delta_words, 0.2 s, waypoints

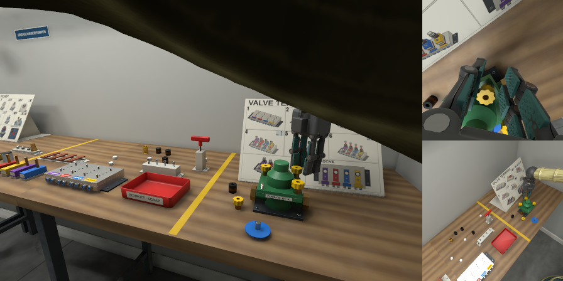R 251 212 527, -1 100 0, 42 1 -91, 31. Base. Camera 321, 0 26 96, 100 1 0

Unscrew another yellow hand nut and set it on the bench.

R left 21 up 3 near 11 tipaway 0 close 1 B500500500
